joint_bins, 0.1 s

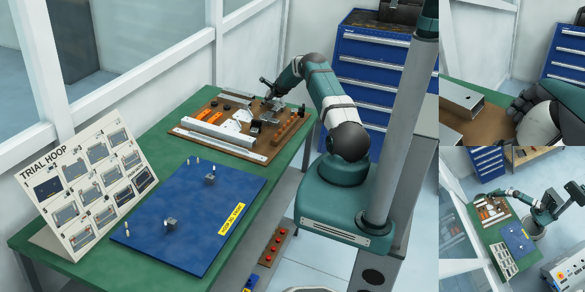R joints 55 69 60 2 48, 543 -630 853, 55 -1 -84, -2 -100 0, 41, tips 15 19 125, 21 74 125, 4 75 126. Torso joints 647. Base. Camera -57 1013 1746, 38 -74 -55, -89 -46 1

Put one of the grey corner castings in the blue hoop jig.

128 123 132 129 128 110 128 128 128 128 128 128 128 128 128 128 128 128 128
